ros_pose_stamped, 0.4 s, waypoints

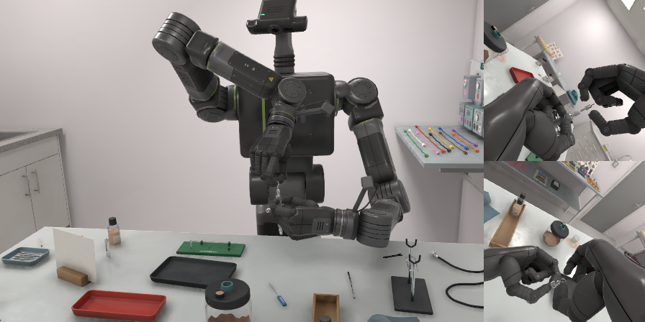R 438 -45 207, 6 -3 -100, 90 -42 7, 6, tips 18 32 107, 18 62 108, 6 43 74, -10 40 66, -22 39 59. L 433 -48 173, -67 -72 18, -73 68 0, 0, tips 18 -35 106, 19 -54 108, 7 -45 63, -10 -43 56, -22 -42 51. Base. Camera 1378 -68 502, -97 -5 -24, -4 100 -4
right_pose: {position: {x: 0.4381, y: -0.0446, z: 0.2067}, orientation: {x: 0.843, y: 0.537, z: 0.018, w: 0.030}}
right_gripper: {position: 0.0062}
right_thumb: {thumb_x: 0.0176, thumb_y: 0.0316, thumb_z: 0.1065}
right_index: {index_x: 0.0179, index_y: 0.0622, index_z: 0.1080}
right_middle: {middle_x: 0.0065, middle_y: 0.0434, middle_z: 0.0738}
right_ring: {ring_x: -0.0099, ring_y: 0.0401, ring_z: 0.0657}
right_little: {little_x: -0.0215, little_y: 0.0387, little_z: 0.0593}
left_pose: {position: {x: 0.4331, y: -0.0484, z: 0.1729}, orientation: {x: 0.257, y: -0.587, z: 0.307, w: 0.704}}
left_gripper: {position: 0.0000}
left_thumb: {thumb_x: 0.0181, thumb_y: -0.0350, thumb_z: 0.1060}
left_index: {index_x: 0.0188, index_y: -0.0545, index_z: 0.1078}
left_middle: {middle_x: 0.0066, middle_y: -0.0453, middle_z: 0.0629}
left_ring: {ring_x: -0.0100, ring_y: -0.0427, ring_z: 0.0559}
left_little: {little_x: -0.0220, little_y: -0.0416, little_z: 0.0505}
base: {forward: 0.0000, left: 0.0000, turn_left: 0.000}

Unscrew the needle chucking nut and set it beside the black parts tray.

right_pose: {position: {x: 0.4379, y: -0.0449, z: 0.2075}, orientation: {x: 0.839, y: 0.543, z: 0.015, w: 0.027}}
right_gripper: {position: 0.0000}
right_thumb: {thumb_x: 0.0176, thumb_y: 0.0366, thumb_z: 0.1065}
right_index: {index_x: 0.0189, index_y: 0.0572, index_z: 0.1080}
right_middle: {middle_x: 0.0065, middle_y: 0.0435, middle_z: 0.0740}
right_ring: {ring_x: -0.0099, ring_y: 0.0400, ring_z: 0.0656}
right_little: {little_x: -0.0214, little_y: 0.0389, little_z: 0.0592}
left_pose: {position: {x: 0.4333, y: -0.0483, z: 0.1729}, orientation: {x: 0.256, y: -0.587, z: 0.307, w: 0.704}}
left_thumb: {thumb_x: 0.0206, thumb_y: -0.0549, thumb_z: 0.0942}
left_index: {index_x: 0.0241, index_y: -0.0335, index_z: 0.0898}
left_middle: {middle_x: 0.0066, middle_y: -0.0454, middle_z: 0.0630}
left_ring: {ring_x: -0.0105, ring_y: -0.0422, ring_z: 0.0565}
left_little: {little_x: -0.0215, little_y: -0.0416, little_z: 0.0509}
